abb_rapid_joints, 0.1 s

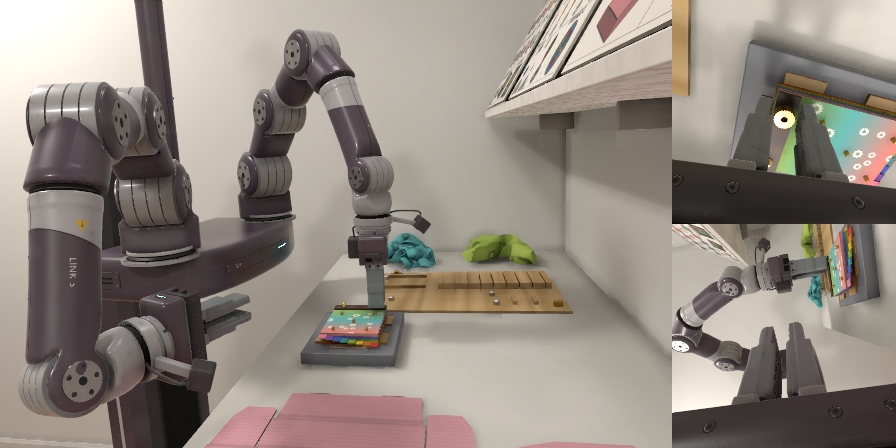R joints 64 45 35 80 -138 -106 -77, 291 -334 147, 26 97 2, 0 2 -100, 12. L joints -31 33 9 112 0 27 -135, 375 -5 63, -1 0 -100, 25 -97 0, 24. Torso joints 662. Base. Camera 658 -898 356, -36 92 -16, 93 36 -6
T_ROB_R: MoveAbsJ [64.4,45.5,35.0,80.1,-137.6,-105.5,-77.0], vmax, fine, tool0;
T_ROB_R: g_MoveTo 11.6;
T_ROB_L: MoveAbsJ [-31.4,32.8,9.1,111.6,0.3,26.7,-134.7], vmax, fine, tool0;
T_ROB_L: g_MoveTo 24.0;
Set_torso [662.2];
Set_base [0.0,0.0,0.0];

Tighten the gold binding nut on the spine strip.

T_ROB_L: MoveAbsJ [-31.7,32.6,9.5,111.2,-0.5,27.0,-105.5], vmax, fine, tool0;
Set_base [0.0,0.1,0.0];
